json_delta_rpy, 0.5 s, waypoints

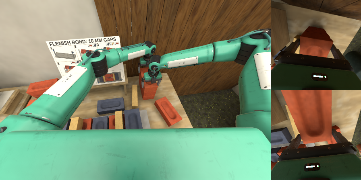R 541 -122 188, 0 0 -100, 14 -99 0, 110. L 701 -101 185, 0 1 -100, 13 -99 0, 110. Base. Head -1 56. Camera 128 -3 739, 56 -1 -83, -1 -100 0

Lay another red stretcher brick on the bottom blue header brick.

{"right": {"position": {"x": 0.2, "y": -0.1, "z": -4.3}, "rotation": {"roll": 0.0, "pitch": -0.1, "yaw": 0.0}, "grip": 0.63}, "left": {"position": {"x": -0.2, "y": -0.4, "z": -4.2}, "rotation": {"roll": -0.5, "pitch": 0.0, "yaw": 0.5}, "grip": 0.64}}
